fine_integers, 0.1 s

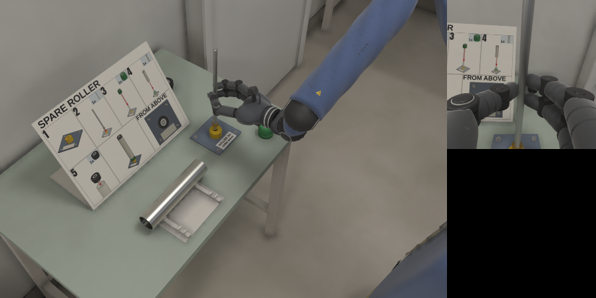R 820 173 188, 94 30 -15, 30 -95 -1, 5, tips 0 -14 176, 15 13 178, -15 14 178. Base. Camera -37 702 1170, 53 -34 -77, -54 -84 0
82008,17307,18826,-22117,-3364,-18977,477,0,-1416,17558,1517,1264,17766,-1517,1359,17769,0,0,0

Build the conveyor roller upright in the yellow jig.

81965,17316,18445,-22123,-3367,-18974,0,0,1370,16059,1517,-1041,16666,-1517,-872,16744,0,1,-4
